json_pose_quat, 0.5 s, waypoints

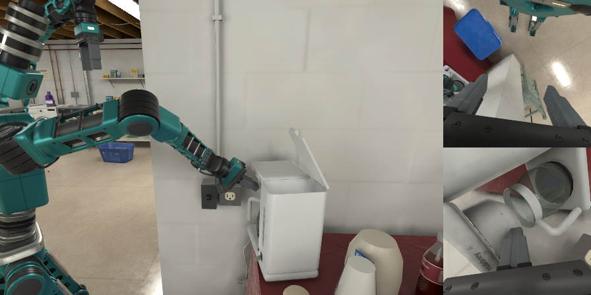R 644 -439 232, 74 -40 -55, -30 53 -79, 0. L 281 -37 633, 0 0 -100, 0 100 0, 94. Camera 33 -957 585, 64 72 -26, 75 -67 -1
{"right": {"position": [0.644, -0.439, 0.232], "rotation": [0.306, -0.321, 0.819, -0.364], "gripper": 0.000}, "left": {"position": [0.281, -0.037, 0.633], "rotation": [0.000, 0.000, 1.000, 0.000], "gripper": 0.094}}

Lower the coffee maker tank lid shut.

{"right": {"position": [0.643, -0.442, 0.234], "rotation": [0.314, -0.325, 0.815, -0.363]}}
